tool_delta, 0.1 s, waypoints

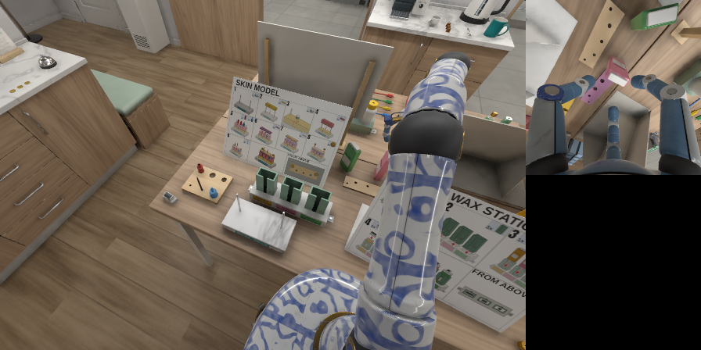R 434 547 510, 1 100 -1, 33 1 94, 59, tips 0 -38 147, 32 19 147, -32 19 147. Base. Camera 732, 0 81 58, 100 0 0

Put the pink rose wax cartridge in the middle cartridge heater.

R500505519499500500499i500500500m500500500 B500499500
